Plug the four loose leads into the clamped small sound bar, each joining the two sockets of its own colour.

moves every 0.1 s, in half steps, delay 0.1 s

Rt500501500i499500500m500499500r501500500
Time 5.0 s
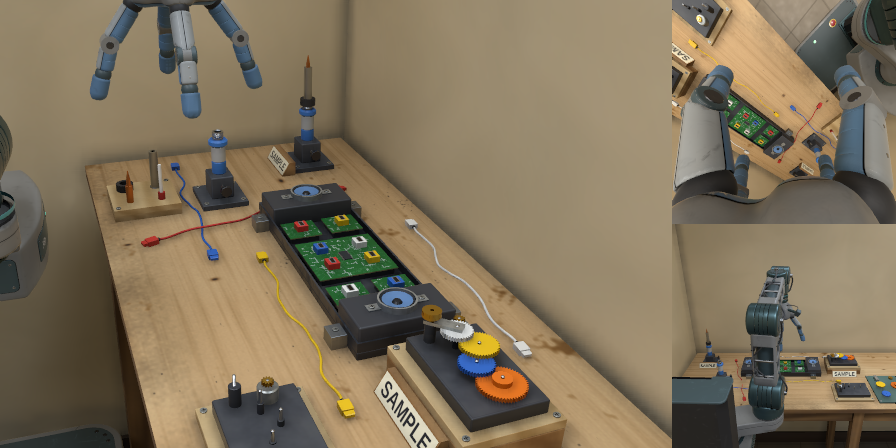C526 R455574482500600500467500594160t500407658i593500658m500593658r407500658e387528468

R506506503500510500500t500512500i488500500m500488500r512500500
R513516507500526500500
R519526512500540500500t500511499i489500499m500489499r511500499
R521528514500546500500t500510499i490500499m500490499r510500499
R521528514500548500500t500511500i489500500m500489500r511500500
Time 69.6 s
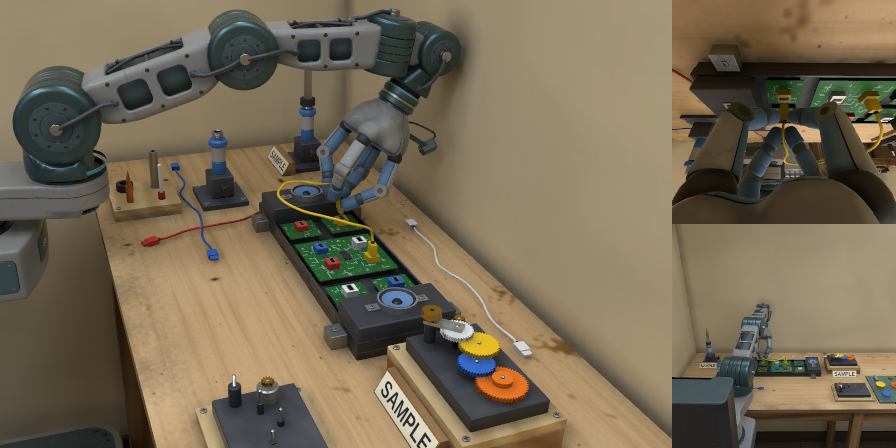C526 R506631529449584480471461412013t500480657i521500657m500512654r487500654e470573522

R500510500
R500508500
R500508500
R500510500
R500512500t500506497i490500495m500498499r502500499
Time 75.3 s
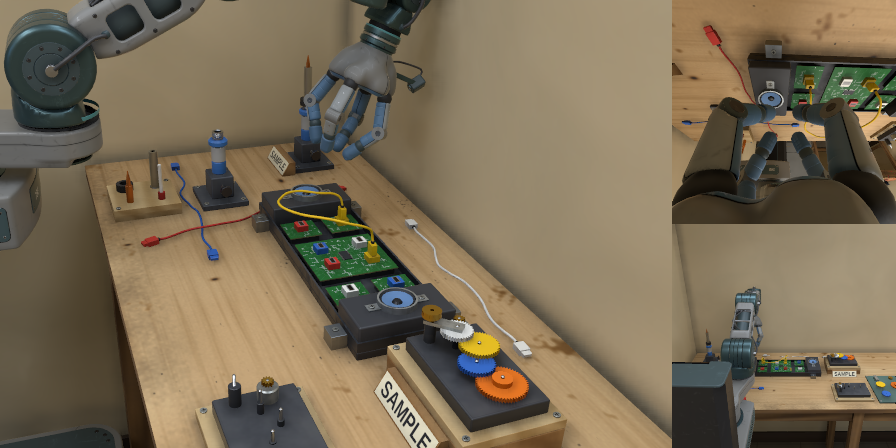C526 R503615547467593481470471409038t500472657i529500658m500528657r472500657e462544525

R480552589512492475500
R483576577510494479500
R485582555507496485500
R489568535505496488500
R494542518
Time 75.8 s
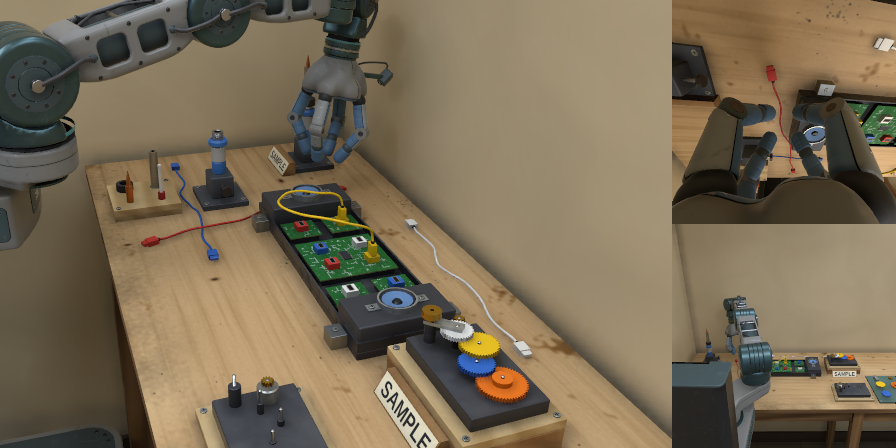C526 R499630567487598487472483406038t500472657i529500658m500528657r472500657e457567526

R499518506502500498500
Re488506497
hold
hold
hold
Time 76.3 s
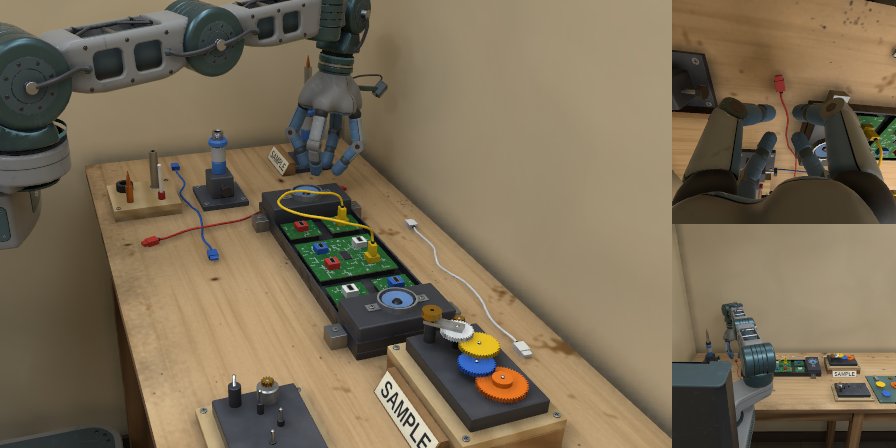C526 R499634568488599488472485405038t500472657i529500658m500528657r472500657e455570526

R506516504
R509530509500498500500
R511540511
R509538507
R506536503
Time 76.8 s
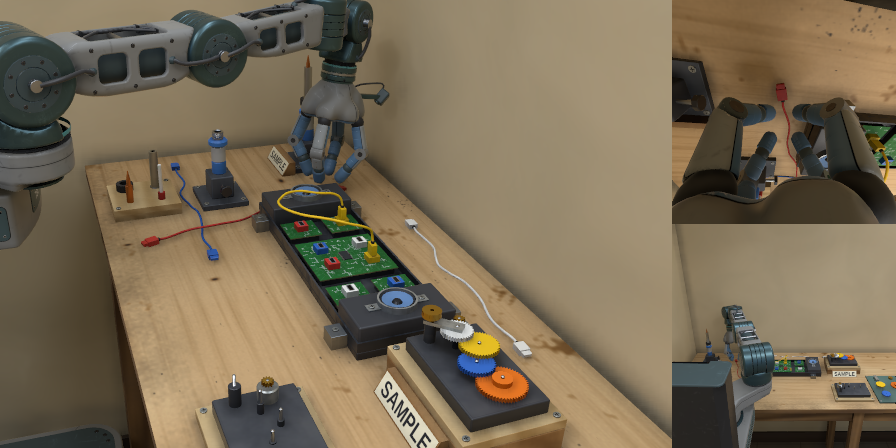C526 R500640570488599488472485405038t500472657i529500658m500528657r472500657e457578529

R502532502
R500518502
R500506500
Rt500499501
hold
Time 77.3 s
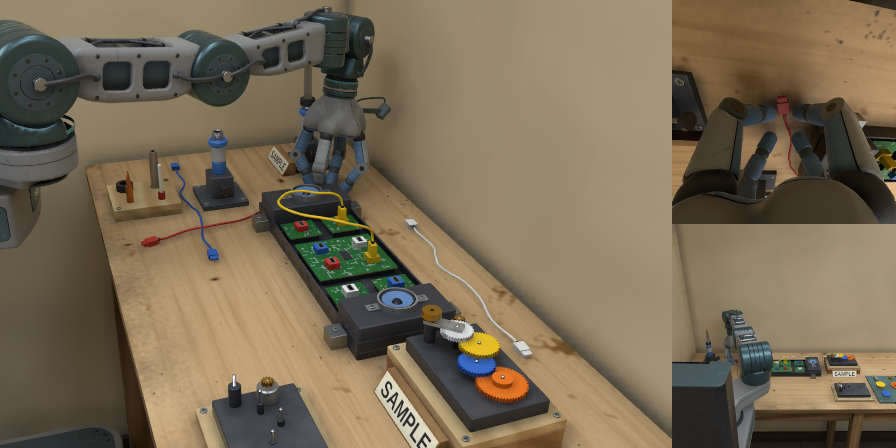C526 R501645571489599488473485405037t500473657i529500658m500528657r472500657e457582529

Rt500498501
Rt500503501i494500500m500495500r504500500
R500504500
R500506498t500504500i494500500m500495500r504500500
Rt500505500i495500500m500495500r504500500
Rm500496500r504500500
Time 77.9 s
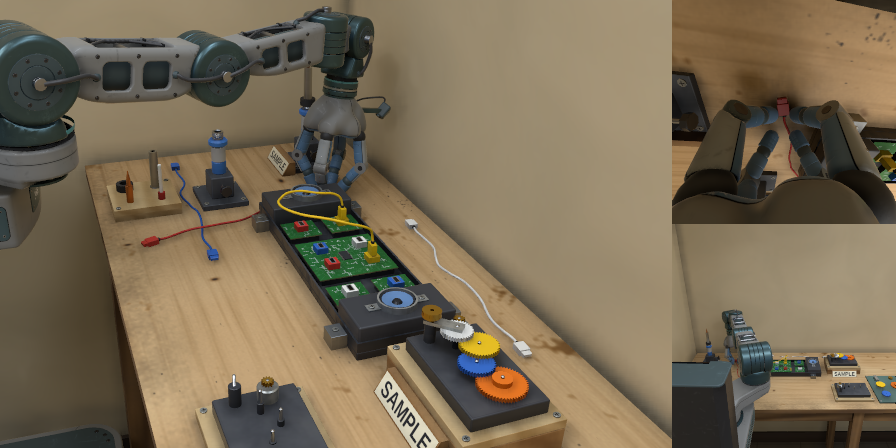C526 R501645571489599488473486405027t500477657i522500658m500523657r476500657e457582529

Rt500501500i496500498m500497499r502500499
Rt500500499i496500497m500498498r502500498
Rt500503499i493500498m500496499r503500499
R498500498i495500498m500497499
R498494498i496500499
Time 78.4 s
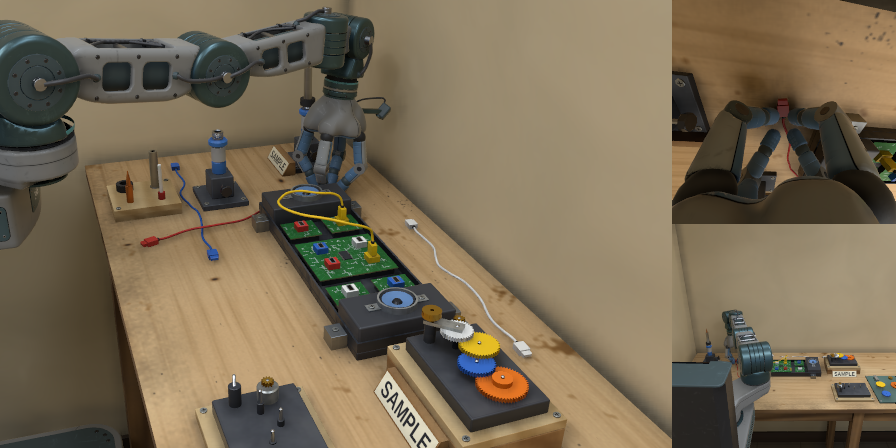C526 R501645571489599488473486405021t500479657i520500657m500519656r480500656e457583529

R498482496
R498466496
R497450488502502498500
R492432473504502496500
R488420453506504495500
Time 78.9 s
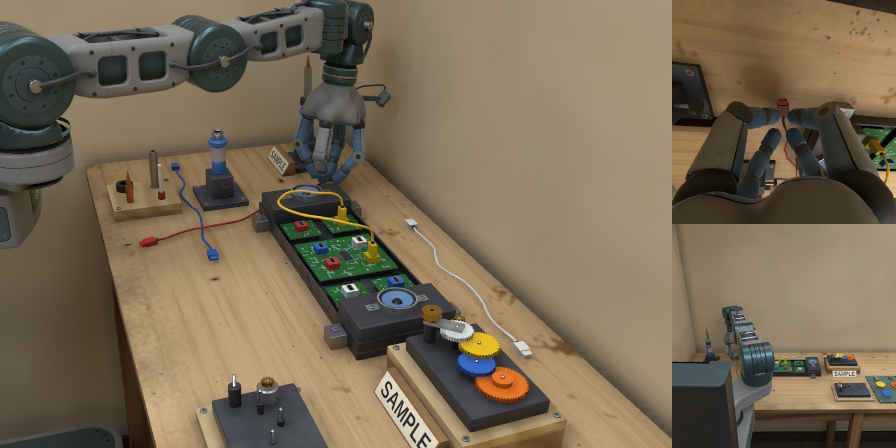C526 R501637569489599489472486405020t500479657i520500657m500517656r481500656e456576527

R483416436506506495500
R480418426508508495500
R479422422508510495500
R479430416506514495500e444422425
R480442408504520496500e440430431
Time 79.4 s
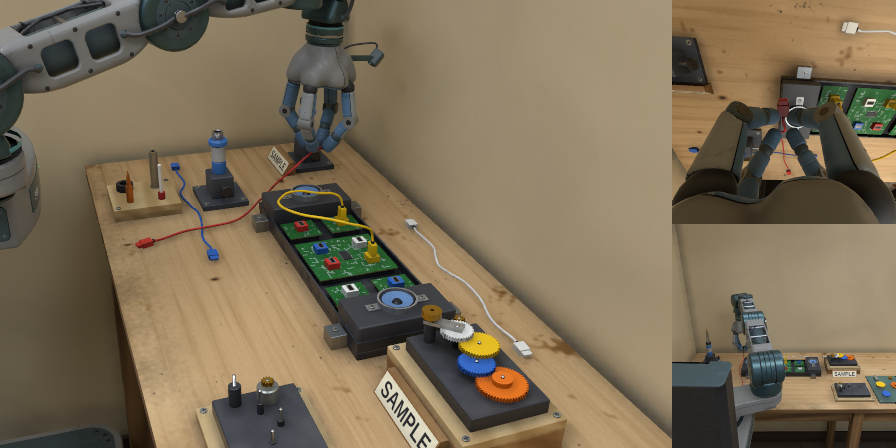C526 R496614549496600497463496407020t500479657i520500657m500517656r481500656e443554506

R480456400502526498500e442436431
R483468396502532498500e448440431
R485476396500534500500e455436438
R483478394500534502500e461442438
R487488393498534502500
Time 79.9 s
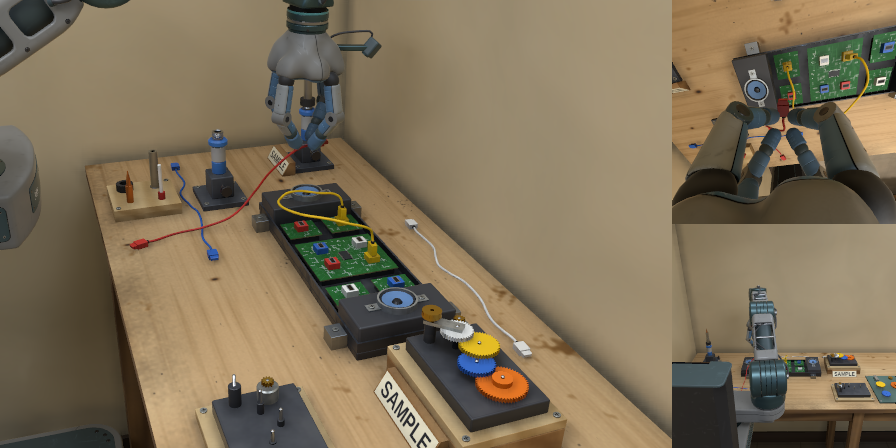C526 R491606523497600500439498421020t500479657i520500657m500517656r481500656e430538489

R493498391498534504500
R503514394499532506500
R515528397499528506500
R519540399499526508500
R522546404501526508500e526526452
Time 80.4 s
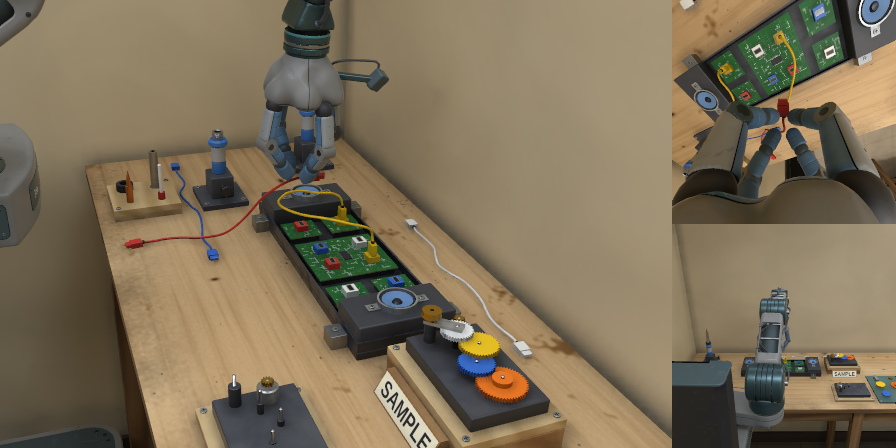C526 R492610495492600501420494440020t500479657i520500657m500517656r481500656e428536475

R526548404501526506500e530532452
R524548402501526506500e532520455
R522546408501524506500e536516457
R521546417501522506500e533518461
R517544437502518504500e529516470
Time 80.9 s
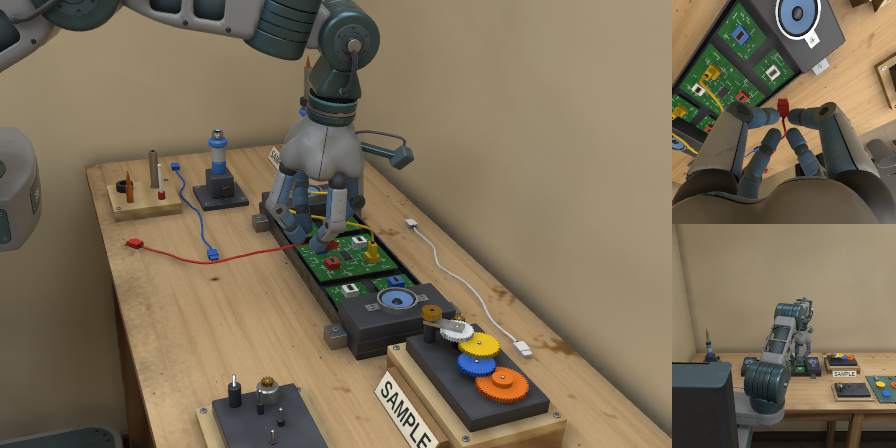C526 R498623471486599505409490459020t500479657i520500657m500517656r481500656e437542463

R509544465e519514486
R503534486500504500500e510506497
R500516496e502502500
hold
hold
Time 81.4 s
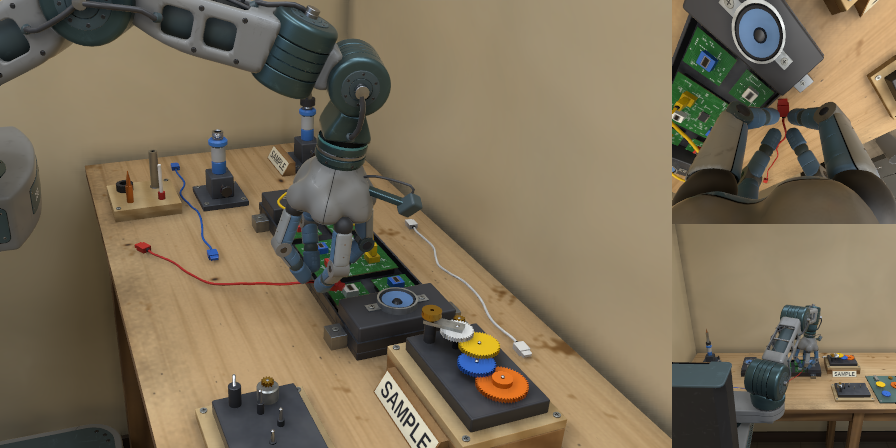C526 R499630466485599507407489464020t500479657i520500657m500517656r482500656e440544461

hold
hold
hold
R510504497500500502500
R519510494
R521518494
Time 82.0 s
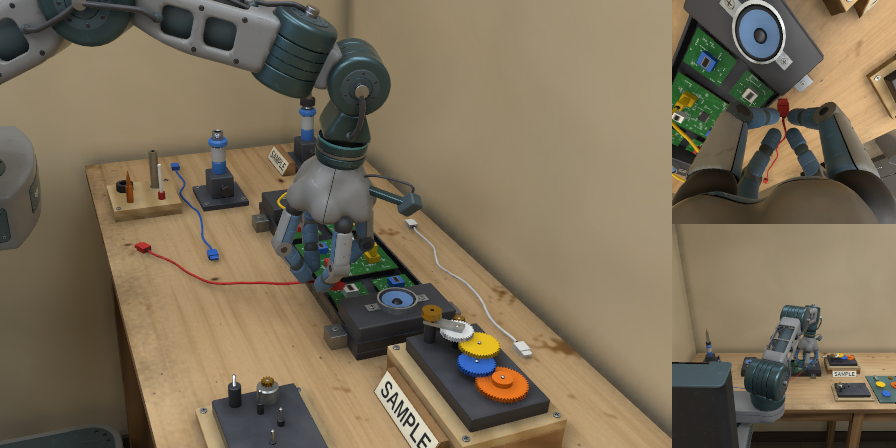C526 R500630466485599506408488464020t500479657i520500657m500517656r482500656e442546461

R514522495
R508522499498500496500
R502522500495500490500
R498518502493500483500e469504507
R498518502493500483500
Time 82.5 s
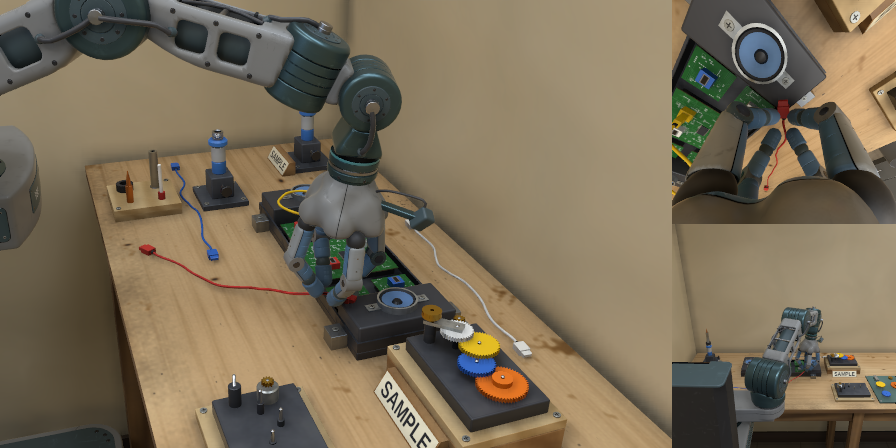C526 R503634465490599504407492464019t500479657i520500657m500517656r482500656e440547462

R498518500
hold
hold
R500506500500500500500
hold
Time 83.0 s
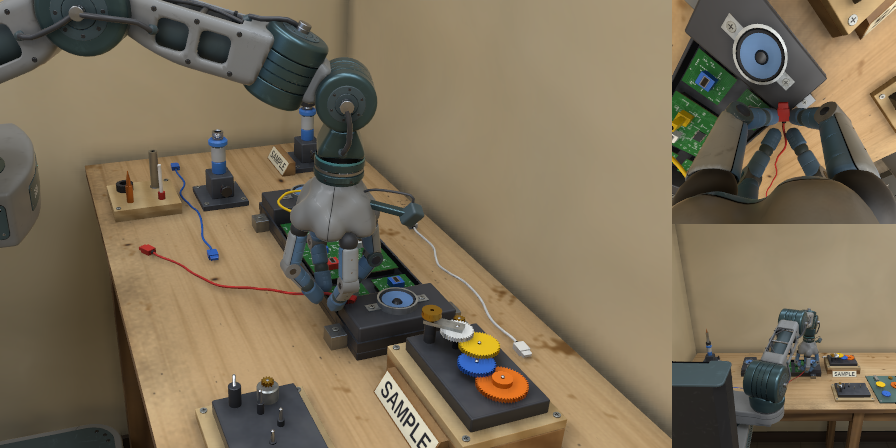C526 R503636465496600502407497464019t500479657i521500657m500517656r482500656e438547463

hold
R498510500500500500500
R498514500498500498500
hold
hold
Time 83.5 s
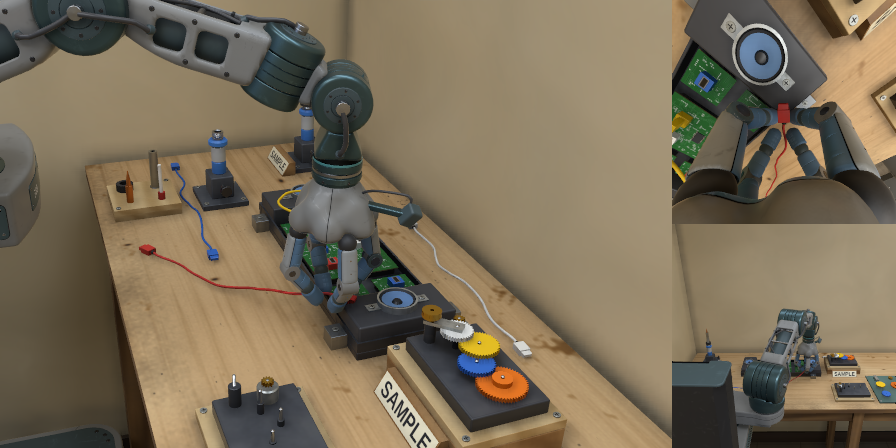C526 R503637465498600501407498464019t500479657i521500657m500517656r482500656e437547463

R498498500
R496490502502500504500
R487480507510500521500
R479470510517500538500
R477484506517500542500e577486488
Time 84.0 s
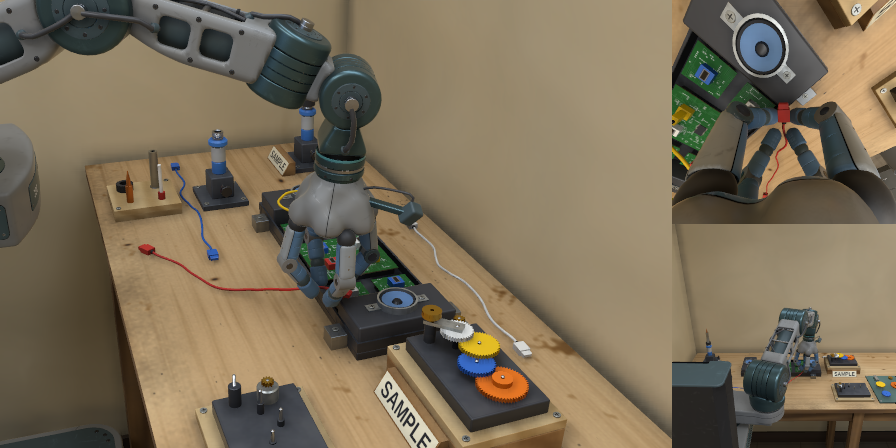C526 R500633466484599507408488464020t500479657i521500658m500517656r482500656e442547461

R479502506515500537500e582478505
R479512512515500533500e575486516
R485510509510500523500e553502515
R492504501505500510500e524504506
R496500498
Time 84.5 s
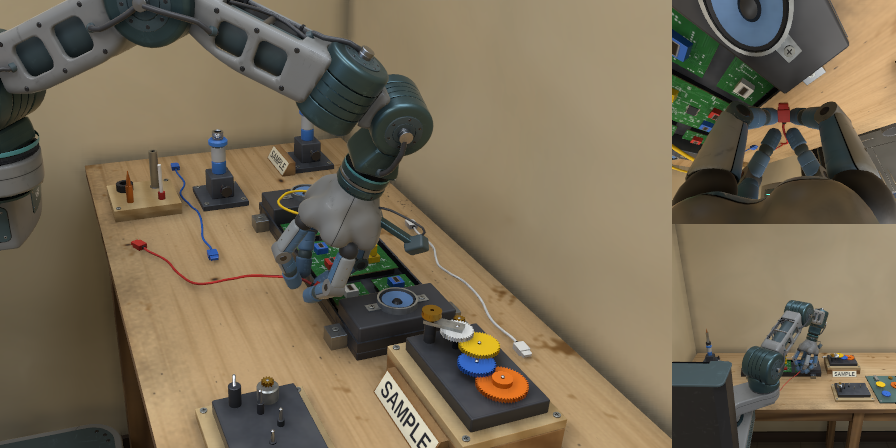C526 R496634468462591517413471461020t500479657i521500658m500517656r482500656e457545463

hold
hold
hold
R500500500e505490510
Re508482519
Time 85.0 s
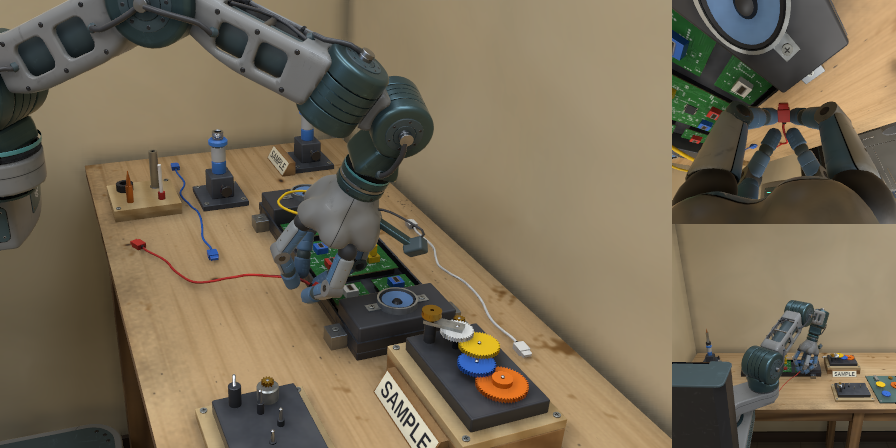C526 R495634468462591517413471461020t500479657i521500658m500517656r482500656e457545463

Re510478525
Re510482525
Re510486525
Re510488527
R502498500500500504500
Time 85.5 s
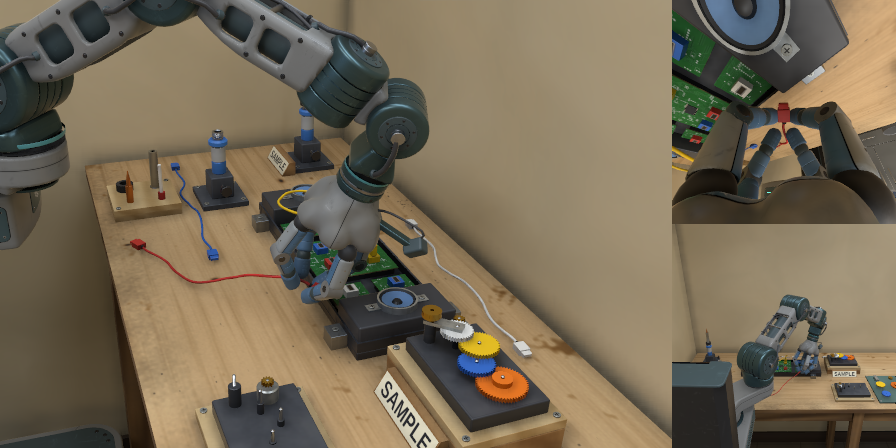C526 R495634468462591517413471461020t500479657i521500658m500517656r482500656e459540470

R504498500505500512500e525530512
R509502491506498521500e539566515
R518510479502496524500e549596540
R519510492506500519500e539608556
R517504508e523580540
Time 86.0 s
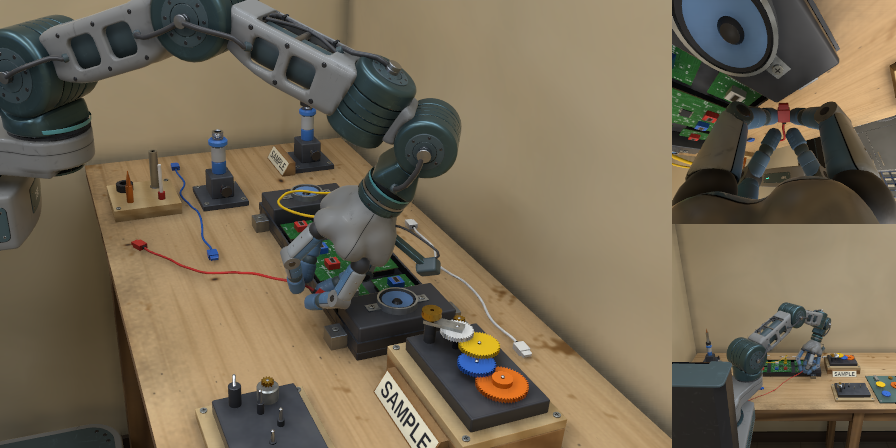C526 R497635465449584520418460459020t500479657i521500658m500517656r482500656e466551474

R515500509e511534509
R508500497497500494500
R502500498493500485500
R500498504491500483500
R500496502492500481500
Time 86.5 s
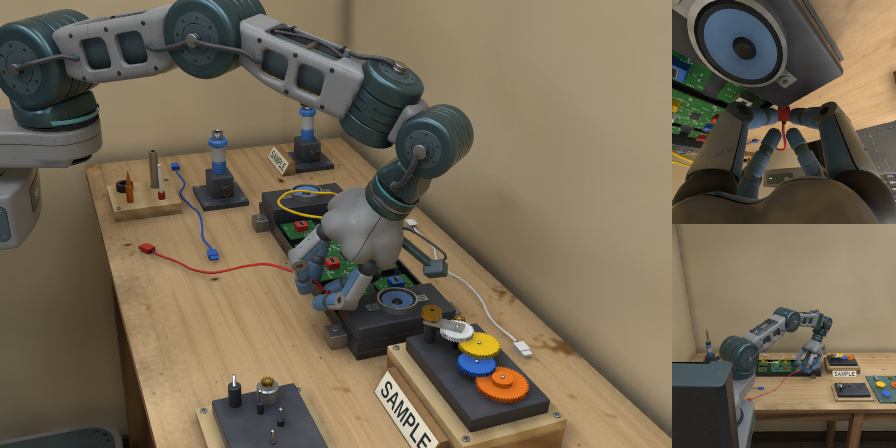C526 R499635467455587520415465461020t500479657i521500658m500517656r482500656e467555482

R500498498492500481500
R498496502492498481500e476450520
R498496502491498483500
R500498500491500483500
R500498502491500483500
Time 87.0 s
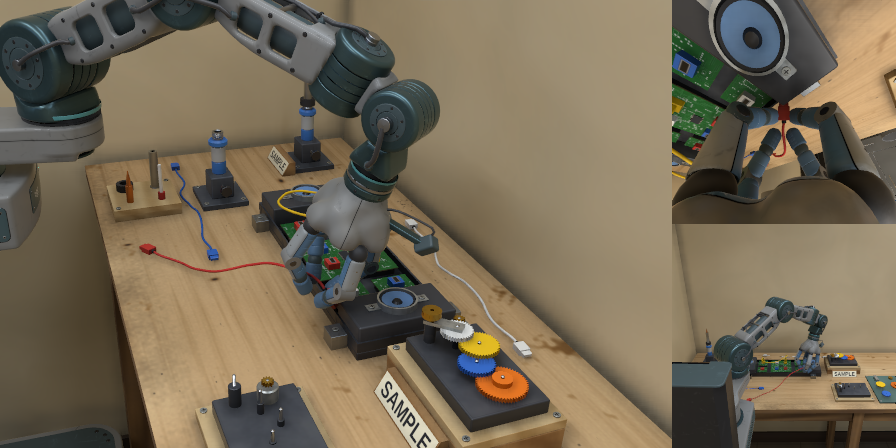C526 R500635466469594513411476462020t500479657i521500658m500517656r482500656e461544487

R500498502492500481500
R498498500494500481500
R498498500493500483500
R500498502491500483500
R500500500491500483500
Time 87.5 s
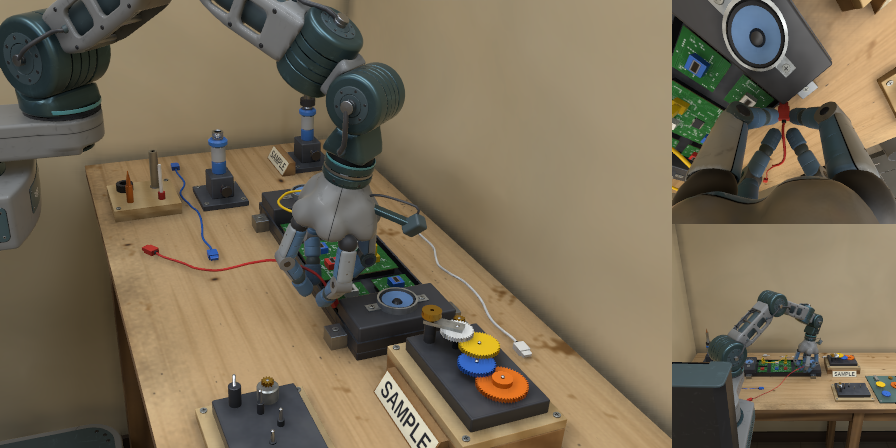C526 R500635466485599507408488464020t500479657i521500658m500517656r482500656e454536492

R498500500491500483500
R498500500492500481500
R500498502492500481500
R500498502493500483500
R500500500493500483500
